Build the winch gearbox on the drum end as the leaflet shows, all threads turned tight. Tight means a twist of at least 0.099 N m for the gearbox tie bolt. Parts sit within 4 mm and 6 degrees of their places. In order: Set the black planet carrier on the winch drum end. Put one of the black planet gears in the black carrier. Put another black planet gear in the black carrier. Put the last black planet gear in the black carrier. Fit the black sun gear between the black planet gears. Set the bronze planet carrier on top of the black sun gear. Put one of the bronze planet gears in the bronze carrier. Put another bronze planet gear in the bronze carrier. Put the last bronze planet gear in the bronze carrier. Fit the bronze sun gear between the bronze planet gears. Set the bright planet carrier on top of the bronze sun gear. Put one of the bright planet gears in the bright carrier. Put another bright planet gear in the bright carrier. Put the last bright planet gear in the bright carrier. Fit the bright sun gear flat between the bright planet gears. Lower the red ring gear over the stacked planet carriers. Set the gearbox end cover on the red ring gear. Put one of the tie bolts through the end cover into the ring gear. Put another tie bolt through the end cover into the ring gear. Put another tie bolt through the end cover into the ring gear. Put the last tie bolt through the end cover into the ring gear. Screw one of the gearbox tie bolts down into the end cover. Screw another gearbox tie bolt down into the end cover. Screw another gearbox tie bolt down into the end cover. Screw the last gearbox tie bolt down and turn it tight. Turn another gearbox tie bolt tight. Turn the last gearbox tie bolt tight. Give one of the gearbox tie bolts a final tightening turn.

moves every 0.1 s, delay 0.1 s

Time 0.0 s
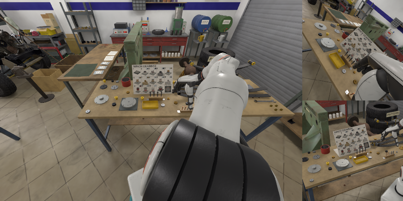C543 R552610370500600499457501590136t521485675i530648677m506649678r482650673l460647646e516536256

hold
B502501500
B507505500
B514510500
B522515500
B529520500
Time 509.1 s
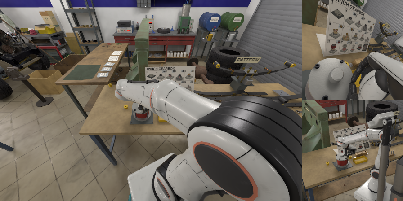C543 R498636367500600501580500561000t523554653i526581658m509562597r486559586l469557578e532534264

R498502499499518500500t503507497m500500499r500500499l501500499
R498502499499518499500
R498502499499518499500t504509497i503486492m500500498r499500498l500500499
R497502499500518500500
R498502500500518500500t504510496i503485491r500501498l500501499
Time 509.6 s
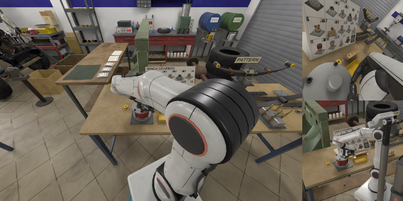C543 R497636367500600500595500531000t522554653i526581658m509562595r486559585l469557577e525534274

R498502500499517500500
R498502500499511500500t504511495i503483490m500501499l501501499
hold
hold
Rt505512495i504482490m500500498r499501498l500500499
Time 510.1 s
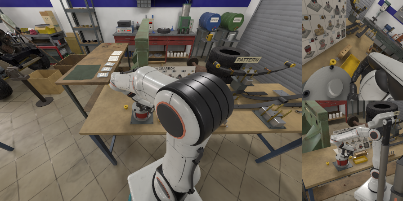C543 R497636367500600500599500512000t522554653i525581658m509563593r486560583l470558576e521534280

Rt505513494i504481489
R501502500
R502502501t502508497i499487493
Rt499502499i498497498m500500501r500500501
Rt499500500i499501500
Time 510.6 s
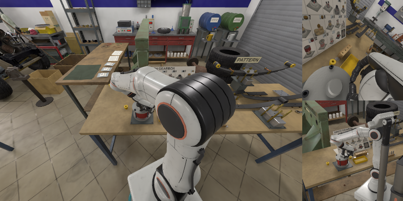C543 R498636367500600500599500512000t523554654i528581658m509563592r485560582l469559575e521534280

Rt501499500i500502500
Rt501498500i500503500
Rt501497500i500504500
Rt500496500i499505500
Ri499505501
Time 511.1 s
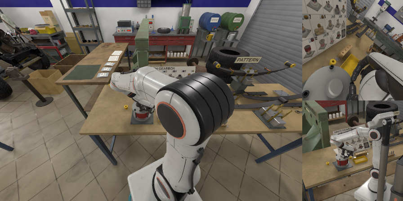C543 R498637367500600500599500512001t523551653i528584657m509563593r486560583l469559575e521534280

Rt500499500
Ri500503501
R501500499500493500500
R502500500500474500500i500502501
R502500500500458500500i500502502
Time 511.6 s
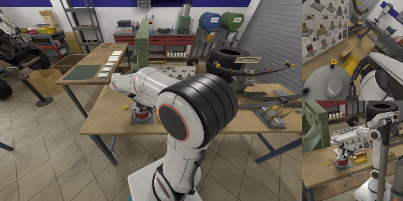C543 R498637367501600500598500521004t523549653i527587657m509563593r486560583l469559575e522534279

R502500500500453501500
R502500500501452501500i500501502r501500500
R502501500501452501500l500500501
R502500500502461500500
R501500500502479500500i500501502r499500500
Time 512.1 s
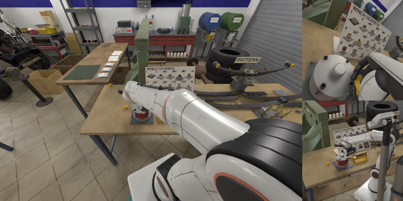C543 R499637368501600499546501589004t523549653i527587657m509563593r486560583l469558575e537536256

R500501500501494501500i500500502l501500500
hold
Rt501503501i498494499m500499513r500497511l501497509
R500501500i498493498
Rt501503501i499493499
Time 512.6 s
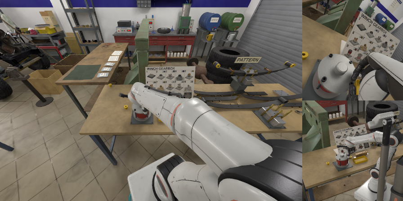C543 R499637368500600500536500593000t524551654i526583658m509562600r486557589l469556581e539537250

Rt500498500i500499499
Rt501502499i501496498m500500499r500500499l501500499
Rm500500497r500500498l501500498
R500500499t501503499i501495498m500500496r500501497l501501497
R499500498t501503499m500500497r500501497
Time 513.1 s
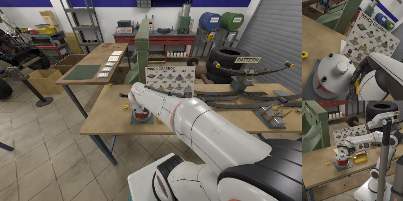C543 R499637368500600500536500593000t524552654i526580657m509562603r486557592l470556583e539537250

R498500497500503500500m500500498r500501497l500500498
R498501497500510500500l500500499
R498501498500515500500t500501500
R498502498500517500500
R498502498499518500500
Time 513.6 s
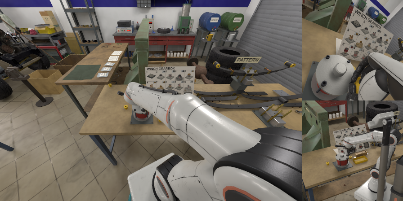C543 R498637367500600501551500586000t525554653i526582657m509562600r486558589l470556581e538536253

R498501498499518500500
R498501498499518499500
R499502498499518499500t500501499i501494497m500500499
R498502499500518500500t500502499i501493497r500500499l501500499
R498501499500518500500i501493497m500500498
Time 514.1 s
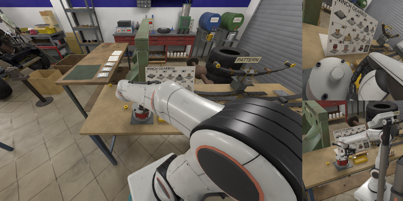C543 R498637367500600500577500564000t525554653i526582657m509562600r486558589l470556580e533534263

R498501499499518500500t501503499i501492497
R498501499499517500500i501491496r500501499l500500499
R499501499499518500500t501504499m500500499r500501498
R499502499499518500500t501504498i502490495m500500498l500501499
R498502499499518500500t501505498i502489495l500501499
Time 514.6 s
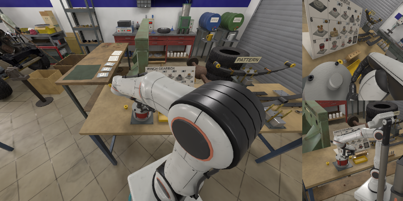C543 R497636367500600500594500535000t524554653i525582657m509562598r486559587l470556579e526534273

R498502499500518500500t502506497i502489494r499500499
R498502499500515499500i502488494m500500499r499500499l501500499
R498502499499508500500t503507497r500500498
R498502499499503500500
Rt503508496i502487493m500501498l500500499
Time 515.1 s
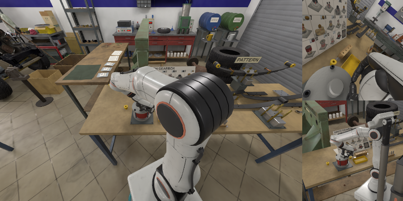C543 R497637368500600500599500512000t523554653i526582657m509562596r486559585l470557577e521534280

hold
R499501498t503510496i503486493r500501498l500501499
R501501498
R502501498t502506498i502491496r500500499
Rt500501499i500499499r500499501l500499500
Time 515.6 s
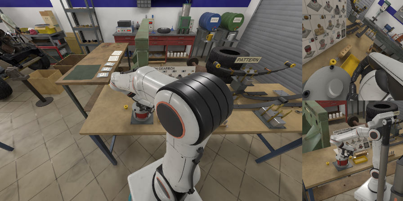C543 R497636367500600500599500512000t524554653i527581657m509563594r486559583l469558576e521534280

R502502499t499500500i499501500l500499501
Rt499499500i499502500
Rt500498500i499503500
Rt499497500i499503500
Ri499503501
Ri499503501
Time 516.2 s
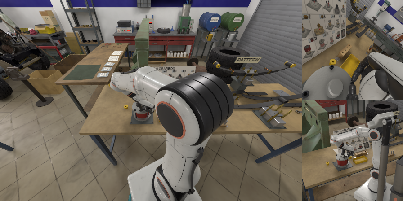C543 R498637367500600500599500511001t523551653i526583656m509563594r486558584l469557577e521534280

R501500499500492500500i499504501
R502500500500474500500
R502500500500459501500t500501500
R502500500501453501500i499502502
R502500500501452500500
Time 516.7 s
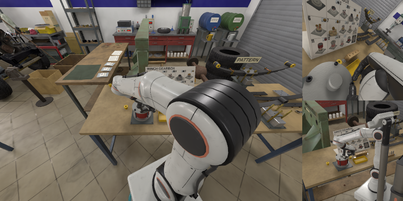C543 R498637367500600499590500544003t523550653i525586656m509563594r486558584l469557577e527533271

R502500500501452500500
R502500501501460501500
R501500500502479501500
R500500500
hold
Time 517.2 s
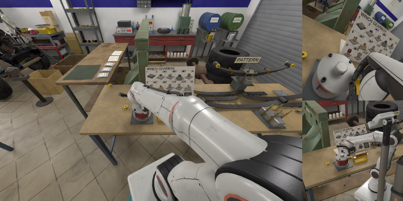C543 R499637368500600499537500593003t523551653i525587657m509563594r486558584l469557577e538537251

R500500501500500500500t501502502i500495500m499499511r500499510l501498508
Rt502503502i501494500
Rt501503501i501494499
Rt501498500i501494499
Rt501499500i500499499
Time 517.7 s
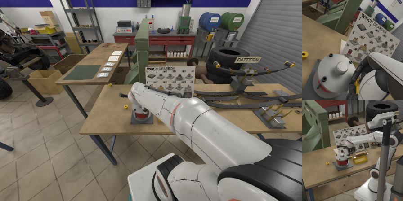C543 R499637368500600500536500593000t524552655i526582657m509561604r486557594l470555585e539537250

Rt501503499i500496498m500500499r500500498l501501499
R500501500500503500500m500500498r500500497l501501498
R500500499500510500500t500504498m500500497r500500497l500501497
R500500500500515500500r500500497
R500501500500518500500m500500498l500500498
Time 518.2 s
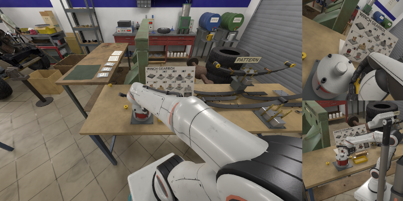C543 R499637368500600500542500591000t524552654i526580656m509562602r486557591l470556583e538537252

R500501500500518500500t501503499
R499501500499518500500
R499501500499518500500
R499501500499517500500
R500501500499517499500
